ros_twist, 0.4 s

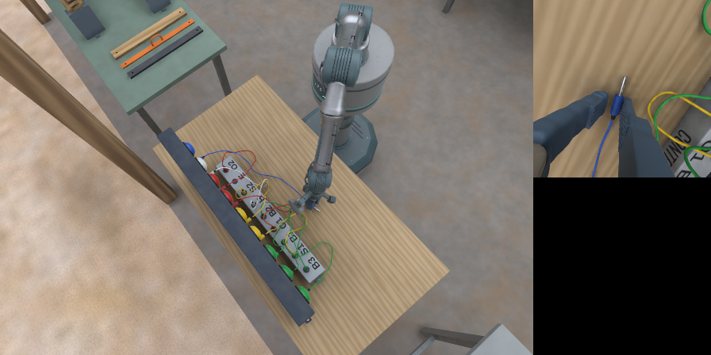R 555 372 12, 18 3 -98, 97 15 18, 23. Base. Camera 836 652 1382, -15 -33 -93, -79 61 -9

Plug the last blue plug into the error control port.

twist: {linear: {x: 0.000, y: 0.001, z: -0.001}, angular: {x: 0.00, y: 0.00, z: 0.01}}
gripper: {position: 0.013}
cmd_vel: {linear: {x: 0.000, y: 0.000}, angular: {z: 0.000}}
